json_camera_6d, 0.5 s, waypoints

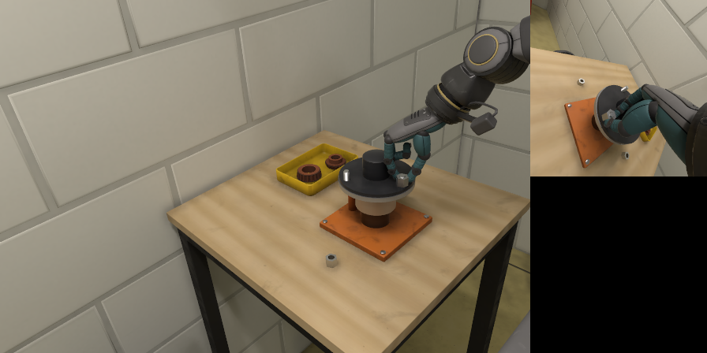R 223 -4 693, 10 85 52, -94 -10 34, 3, tips 17 28 104, 13 49 105, 5 38 53. Base. Camera 504, -12 -85 -51
{"arm": {"position": [0.223, -0.004, 0.693], "rotation": [-0.339, 0.523, -0.782, -0.935, -0.096, 0.341], "gripper": 0.003, "thumb": [0.017, 0.028, 0.104], "index": [0.013, 0.049, 0.105], "middle": [0.005, 0.038, 0.053]}, "base": [0.000, 0.000, 0.000]}

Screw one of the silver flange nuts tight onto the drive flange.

{"arm": {"position": [0.220, -0.001, 0.689], "rotation": [0.209, 0.477, -0.854, -0.970, 0.209, -0.121], "gripper": 0.008, "thumb": [0.018, 0.025, 0.104], "index": [0.013, 0.053, 0.105], "middle": [0.005, 0.037, 0.053]}, "base": [0.000, 0.000, 0.000]}
